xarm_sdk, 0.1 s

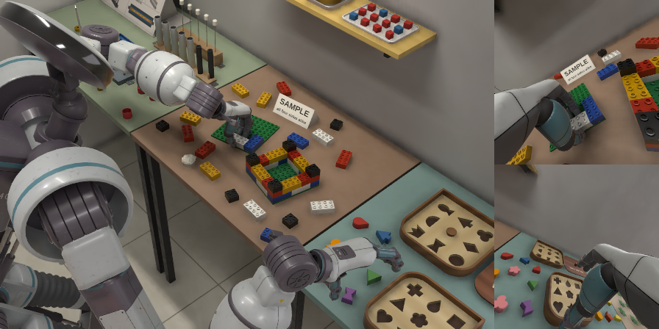R 598 -497 187, 37 -4 -93, 92 -11 38, 119, tips 21 -14 152, 30 130 154, 6 130 155. L 654 213 30, 4 3 -100, -89 -45 -5, 30, tips 21 -32 152, 30 -83 154, 6 -83 154. Base. Camera 4 -1107 1281, 34 65 -68, 89 -46 -1
right.set_servo_cartesian([598.0, -497.0, 187.2, 158.0, -0.1, 83.2])
right.set_gripper_position(850)
right.move_thumb(21.3, -13.6, 151.9)
right.move_index(29.9, 129.6, 153.6)
right.move_middle(5.8, 130.3, 154.5)
left.set_servo_cartesian([653.7, 213.3, 29.6, -177.2, 0.7, -62.9])
left.set_gripper_position(218)
left.move_thumb(20.9, -32.5, 152.2)
left.move_index(30.1, -83.3, 153.9)
left.move_middle(5.7, -83.3, 153.9)
base.move(0.0, 0.0, 0.0)

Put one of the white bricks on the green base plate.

right.set_servo_cartesian([598.2, -497.0, 186.9, 158.0, -0.1, 83.2])
right.move_thumb(21.2, -13.5, 151.9)
right.move_index(30.0, 129.5, 153.6)
right.move_middle(5.7, 130.2, 154.5)
left.set_servo_cartesian([657.7, 211.8, 40.6, -177.2, 0.7, -63.0])
left.set_gripper_position(271)
left.move_thumb(21.0, -28.9, 152.4)
left.move_index(30.1, -86.9, 153.9)
left.move_middle(5.7, -87.0, 153.9)
